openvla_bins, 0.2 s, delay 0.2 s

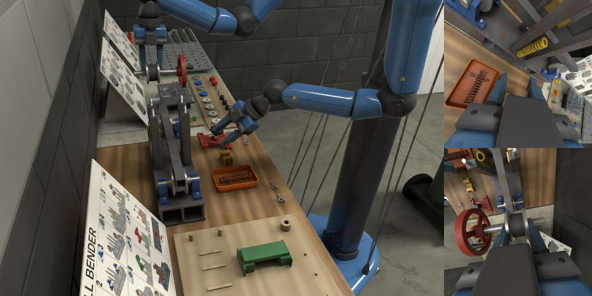R -225 -267 1149, -5 83 55, -97 10 -23, 41. L -3 -39 1137, -72 55 43, -41 -83 39, 45. Base. Camera 758, 1 -83 -56

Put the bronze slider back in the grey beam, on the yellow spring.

128 128 128 128 128 128 3 139 133 131 170 132 103 122 128 128 128
